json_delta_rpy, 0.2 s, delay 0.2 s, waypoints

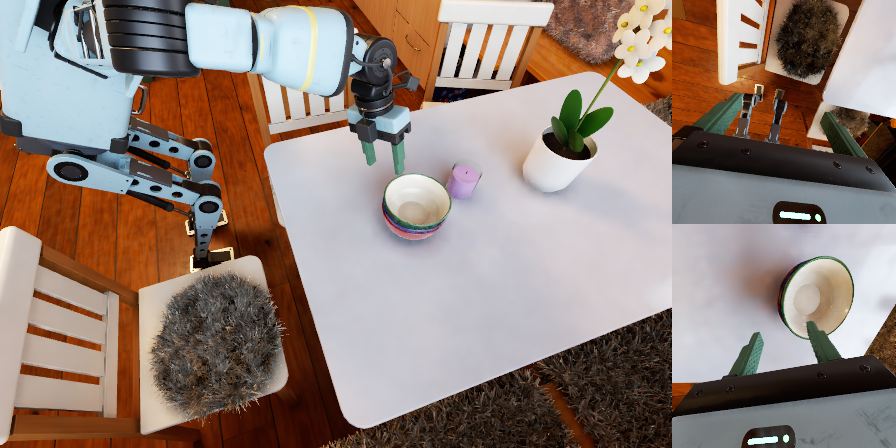R 554 -545 883, 16 -24 -96, 48 -83 29, 61. L 426 -71 1056, 0 0 -100, 0 -100 0, 110. Camera 304 -981 1391, 18 53 -83, 95 -32 0

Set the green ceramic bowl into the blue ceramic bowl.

{"right": {"position": {"x": -42.7, "y": 20.5, "z": 57.3}, "rotation": {"roll": -0.1, "pitch": 0.0, "yaw": 0.1}, "grip": 1.00}}
